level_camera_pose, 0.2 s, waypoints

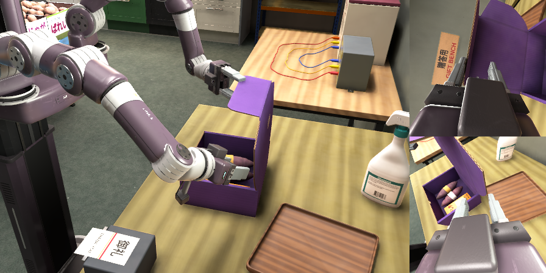R 80 553 762, 61 50 62, 71 0 -70, 48. L 109 486 1074, 58 2 -82, -4 100 0, 54. Base. Camera 1659, 1 52 85, 100 -2 0
R520638440561550562571500430048 L527622519558502418496600500054 B500500500

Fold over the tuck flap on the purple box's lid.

R520638441561550561571500430048 L525619526558508419483599497054
